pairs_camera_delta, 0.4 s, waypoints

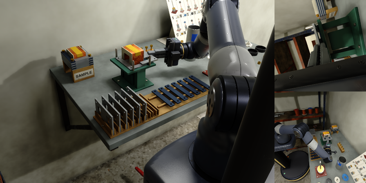R 54 -152 1023, -96 13 -24, -2 82 57, 5. Base. Camera 566, 1 -82 -58

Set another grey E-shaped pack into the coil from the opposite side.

position x=-4 y=+2 z=-2 rotation rx=-0.1 ry=-0.2 rz=+0.1 grip=-4 | base forward=+0 left=+0 turn_left=+0.0
